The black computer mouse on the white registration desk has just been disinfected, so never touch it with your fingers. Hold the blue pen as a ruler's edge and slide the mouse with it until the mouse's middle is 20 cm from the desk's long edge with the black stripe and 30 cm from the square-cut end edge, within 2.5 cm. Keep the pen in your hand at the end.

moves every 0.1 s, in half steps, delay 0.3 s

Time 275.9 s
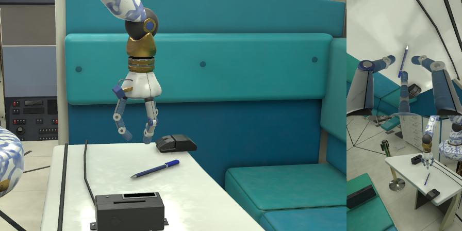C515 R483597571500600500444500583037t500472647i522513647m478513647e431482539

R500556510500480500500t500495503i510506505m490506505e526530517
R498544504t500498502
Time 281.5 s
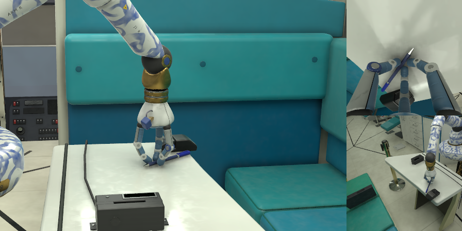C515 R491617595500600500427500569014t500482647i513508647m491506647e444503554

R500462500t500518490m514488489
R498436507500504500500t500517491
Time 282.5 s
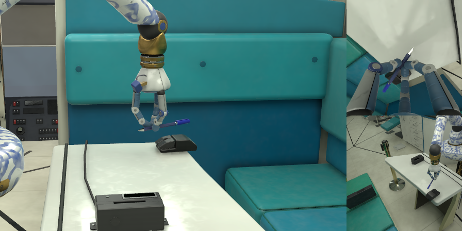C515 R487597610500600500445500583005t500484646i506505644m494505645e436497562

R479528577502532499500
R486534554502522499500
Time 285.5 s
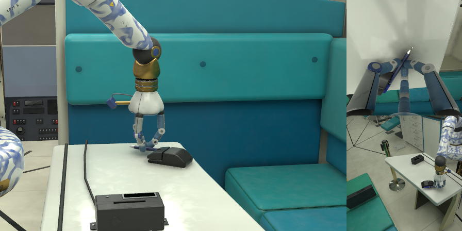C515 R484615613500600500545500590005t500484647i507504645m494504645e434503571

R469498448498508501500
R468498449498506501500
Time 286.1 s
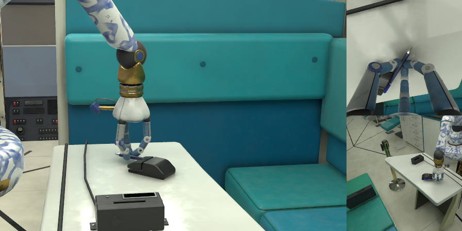C515 R474615595500600500554500584005t500484647i507504645m494504645e430492563

R476500463500500500500
R482500474
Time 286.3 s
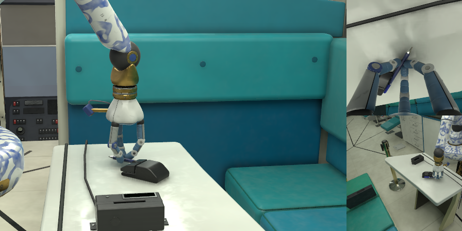C515 R471615590500600500555500584005t500484647i507504645m494504645e429489561

R490498485
hold
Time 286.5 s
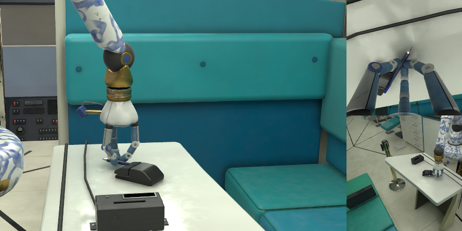C515 R468615586500600500555500584005t500484647i507504645m494504645e428487559

hold
hold
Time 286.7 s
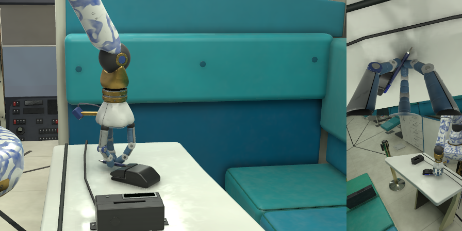C515 R467615584500600500555500584005t500484647i507504645m494504645e428486558

R510496515
R519488528
R520468532
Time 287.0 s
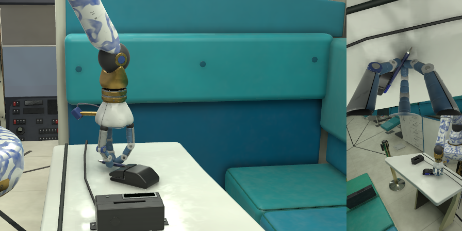C515 R467615584500600500555500584005t500484647i507504645m494504645e428486558

R519446528
R514436522
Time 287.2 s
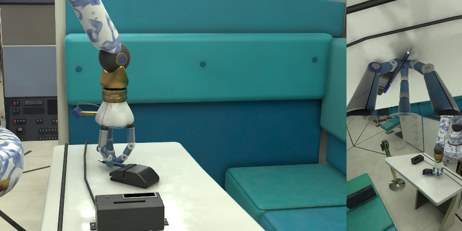C515 R468615586500600500555500584005t500484647i507504645m494504645e428487559

R510438515
R506452508
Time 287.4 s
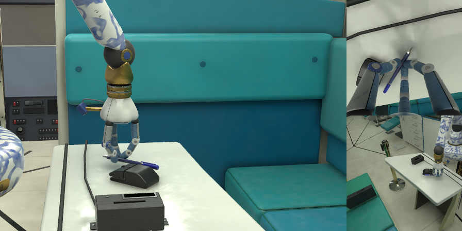C515 R471610589500600500555500584005t500484647i507504645m494504645e426486559

R502470503
R501486502
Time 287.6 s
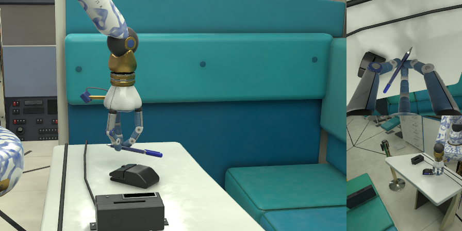C515 R472603591500600500555500584005t500484647i507504645m494504645e424483557

hold
hold
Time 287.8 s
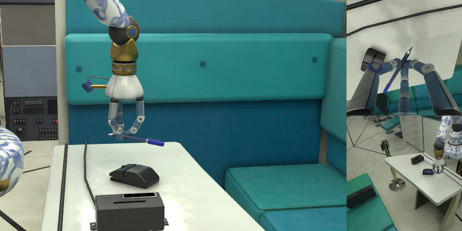C515 R472599592500600500555500584005t500484647i507504645m494504645e423482557

hold
hold
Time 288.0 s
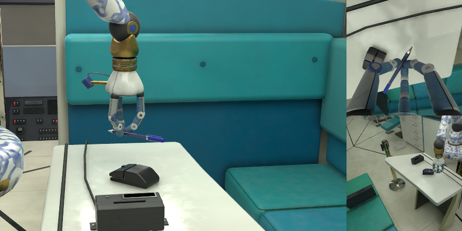C515 R473598592500600500555500584005t500484647i507504645m494504645e422482556

hold
hold
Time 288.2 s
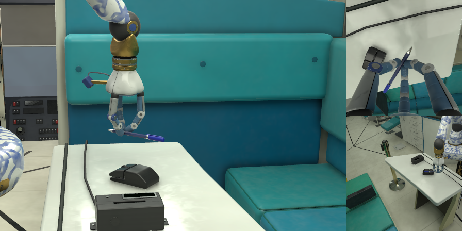C515 R473598592500600500555500584005t500484647i507504645m494504645e423482557

hold
hold
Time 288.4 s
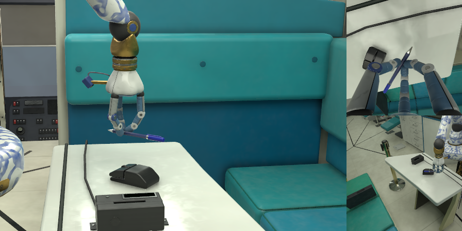C515 R473598592500600500555500584005t500484647i507504645m494504645e423482557

hold
hold
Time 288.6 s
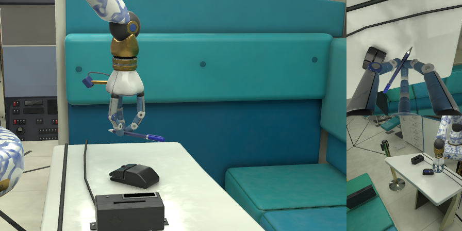C515 R473598592500600500555500584005t500484647i507504645m494504645e423482557

hold
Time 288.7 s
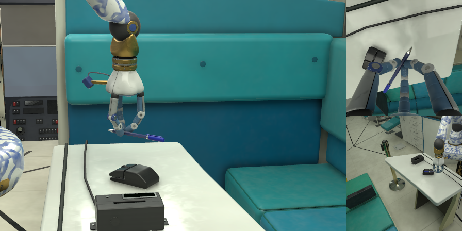C515 R473598592500600500555500584005t500484647i507504645m494504645e423482557

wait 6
Ri495486494m507485492
hold
Ri496486494m506485492
Ri497486494m505485492
Rt500521488i496487493m506486492
Ri497487493m505486492
Ri496487493m506486492
Ri497487493m505486492
Ri496487495m506486493
hold
hold
Ri495486494m506485493
Ri496486494m505485493
Ri495486494m506485493
Ri496486494m505485493
Ri495487494m506485493
Ri496487494m505485493
Ri495487494m506485493
Ri496487494m505485493
Ri495486494m506485493
Ri496486494m505485493
Ri495487494m506485493
Ri496487494m505485493
Ri495487494m506485493
Ri496487494m505485493
Ri495487494m506485493
Ri496487494m505485493
Ri495487494m506485492
Ri496487494m505485492
Ri495487494m506485492
Ri496487494m505485492
Ri495487494m506485493
Ri496487494m505485493
Ri495487494m506485493
Ri496487494m505485493
Ri495487494m506485493
Ri496487494m505485493
Ri495487494m506485493
Ri496487494m505485493
Ri495487494m506485492
Ri496487494m505485492
Ri495487494m506485492
Ri496487494m505485492
Ri495487494m506485493
Ri496487494m505485493
Ri495487494m506485493
Ri496487494
Ri495487494
Rm505485493
Rm506485492
Ri496487494m505485492
Ri495487494m506485492
Ri496487494m505485492
Ri495487494m506485493
Ri496487494m505485493
Ri495487494m506485493
Ri496487494m505485493
Ri495487494m506485493
Ri496487494m505485493
Ri495487494m506485492
Ri496487494m505485492
Ri495487494m506485492
Ri496487494m505485492
Ri495487494m506485493
Ri496487494m505485493
Ri495487494m506485493
Ri496487494
Ri495487494
Rm505485493
Rm506485492
hold
Ri496487494
Ri495487494
Ri496487494m505485492
Ri495487494
hold
Rm506485493
Ri496487494
Ri495487494
Rm505485493
hold
hold
hold
Rm506485492
Ri496487494m505485492
Ri495487494
Rm506485493
Ri496487494
Ri495487494
Rm505485493
Rm506485492
Ri496487494m505485492
Ri495487494m506485492
Ri496487494m505485492
Ri495487494
hold
Rm506485493
Ri496487494m505485493
Ri495487494m506485493
Ri496487494m505485493
Ri495487494m506485493
Ri496487494m505485493
Ri495487494m506485493
Ri496487494m505485493
Ri495487494m506485493
Ri496487494m505485493
Ri495487494
hold
hold
hold
hold
Rm506485492
Ri496487494m505485492
Ri495487494
Rm506485493
Ri496487494
Ri495487494
Rm505485493
Rm506485492
Ri496487494m505485492
Ri495487494m506485492
Ri496487494m505485492
Ri495487494
hold
hold
Rm506485493
Ri496487494m505485493
Ri495487494m506485493
Ri496487494m505485493
Ri495487494m506485493
Ri496487494m505485493
Ri495487494m506485493
Ri496487494m505485493
Ri495487494
done
